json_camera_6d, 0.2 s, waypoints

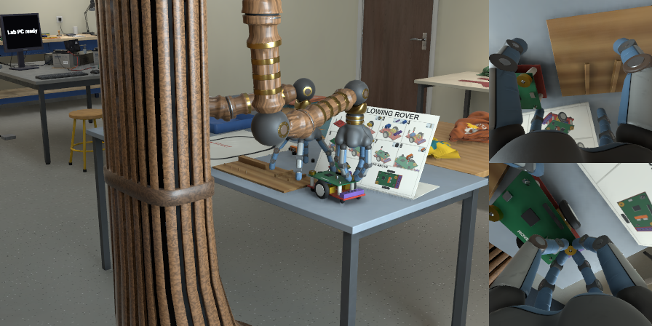R 364 42 2103, 1 96 27, 70 19 -69, 18, tips 0 -18 178, 19 0 178, 0 19 178, -19 -1 178. L 209 15 2254, 1 96 27, -98 -5 20, 195, tips 0 110 178, 110 0 178, 0 -110 179, -110 0 178. Base. Camera 1467, -1 -96 -27
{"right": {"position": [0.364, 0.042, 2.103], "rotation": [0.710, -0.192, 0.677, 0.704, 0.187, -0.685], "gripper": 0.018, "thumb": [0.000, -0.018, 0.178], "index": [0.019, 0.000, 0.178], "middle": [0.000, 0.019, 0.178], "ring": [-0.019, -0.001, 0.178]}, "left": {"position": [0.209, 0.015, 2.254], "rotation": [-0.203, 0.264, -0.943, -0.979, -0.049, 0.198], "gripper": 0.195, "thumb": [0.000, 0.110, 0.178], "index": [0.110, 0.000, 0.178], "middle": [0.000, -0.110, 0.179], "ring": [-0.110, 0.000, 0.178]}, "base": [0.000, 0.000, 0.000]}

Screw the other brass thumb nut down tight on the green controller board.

{"right": {"position": [0.364, 0.042, 2.104], "rotation": [0.751, -0.181, 0.635, 0.660, 0.198, -0.725], "gripper": 0.003, "thumb": [0.000, -0.009, 0.172], "index": [0.005, -0.001, 0.170], "middle": [0.001, 0.003, 0.169], "ring": [-0.004, -0.001, 0.170]}, "left": {"position": [0.210, 0.016, 2.254], "rotation": [-0.203, 0.264, -0.943, -0.979, -0.049, 0.198], "gripper": 0.195, "thumb": [0.000, 0.110, 0.179], "index": [0.109, 0.000, 0.178], "middle": [0.000, -0.109, 0.179], "ring": [-0.109, 0.000, 0.179]}, "base": [0.000, 0.000, 0.000]}
